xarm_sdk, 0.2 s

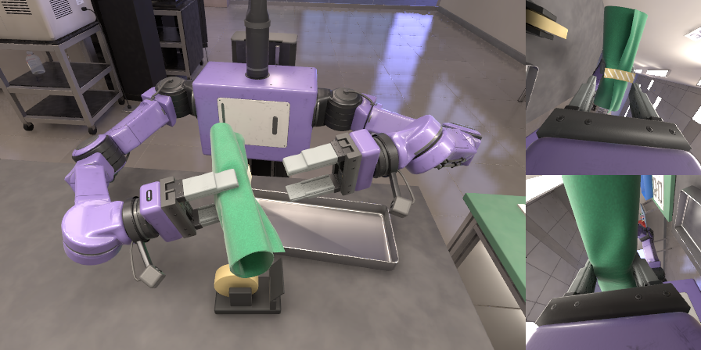R 546 34 255, -34 93 17, -23 10 -97, 61. L 511 123 264, 33 -93 -18, 22 -11 97, 60. Base. Camera 859 115 566, -76 -9 -65, -13 99 1
right.set_servo_cartesian([546.1, 34.4, 255.0, -79.8, 10.3, 21.8])
right.set_gripper_position(551)
left.set_servo_cartesian([510.7, 122.7, 263.7, 100.4, 9.9, 21.4])
left.set_gripper_position(542)
base.move(0.0, 0.0, 0.0)

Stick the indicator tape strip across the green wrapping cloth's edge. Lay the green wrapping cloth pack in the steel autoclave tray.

right.set_servo_cartesian([545.7, 34.7, 255.7, -79.7, 10.2, 21.8])
right.set_gripper_position(468)
left.set_servo_cartesian([510.4, 123.0, 263.8, 100.5, 9.9, 21.5])
base.move(0.0, 0.0, 1.4)
